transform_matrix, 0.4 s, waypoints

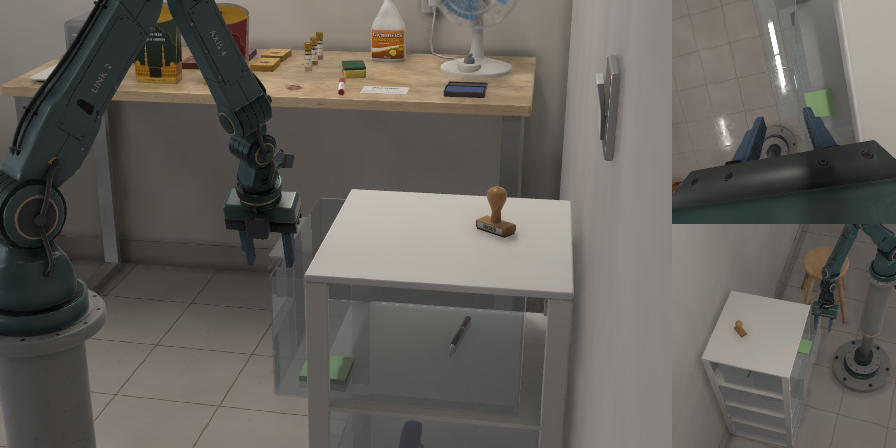R 406 94 197, 24 25 -94, 71 -71 0, 52. Camera -363 -1254 849, 52 78 -36, 83 -56 -1
matrix: 0.664 0.708 0.241 0.406 0.664 -0.706 0.246 0.094 0.344 -0.003 -0.939 0.197; gripper: 0.052

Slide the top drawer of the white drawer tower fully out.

matrix: 0.664 0.707 0.242 0.355 0.663 -0.707 0.246 0.147 0.345 -0.003 -0.939 0.194
